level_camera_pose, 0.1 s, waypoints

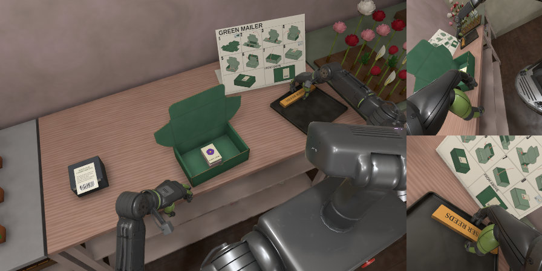R 394 963 952, 1 100 0, -56 0 83, 49, tips 15 15 124, 24 79 125, 6 79 125, -10 40 66, -22 39 59. L -124 847 360, 6 100 4, -67 7 -74, 50, tips 15 -14 124, 24 -79 125, 7 -79 125, -10 -41 66, -21 -39 59. Base. Camera 1806, -5 80 60, 100 6 0
R598741488501600500444500583049t500500500i500500500m500500500r500500500l500500500 L469712340506600504433507426050t500500500i500500500m500500500r500500500l500500500 B500500500

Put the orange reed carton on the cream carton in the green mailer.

R599741487501600500445501584049l501499499 L469712340506600504433507426049i499500500l500499499 B500501500
